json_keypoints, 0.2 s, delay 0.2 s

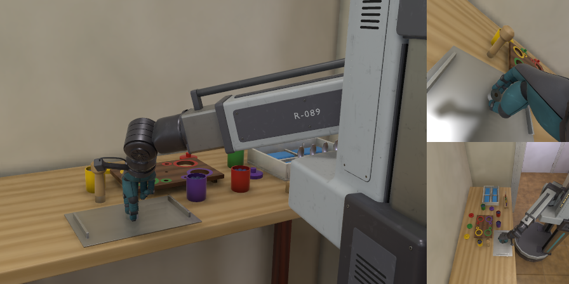R 428 452 18, 0 1 -100, 100 -6 0, 21, tips 15 28 122, 24 64 123, 6 64 123, -8 30 74, -17 31 65. Base. Camera -598 592 464, 92 -30 -26, -31 -95 2
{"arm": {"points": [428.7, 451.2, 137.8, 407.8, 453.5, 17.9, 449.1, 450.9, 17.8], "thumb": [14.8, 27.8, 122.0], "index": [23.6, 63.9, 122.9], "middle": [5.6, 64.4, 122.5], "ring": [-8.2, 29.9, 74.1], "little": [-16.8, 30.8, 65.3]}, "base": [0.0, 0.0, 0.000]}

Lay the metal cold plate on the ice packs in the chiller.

{"arm": {"points": [433.3, 444.8, 200.8, 420.5, 446.2, 80.7, 447.2, 444.5, 80.9], "thumb": [16.8, 49.6, 114.7], "index": [21.8, 53.3, 120.2], "middle": [5.4, 55.4, 119.2], "ring": [-8.1, 28.6, 68.9], "little": [-15.8, 30.0, 60.0]}, "base": [0.2, 0.0, 0.000]}
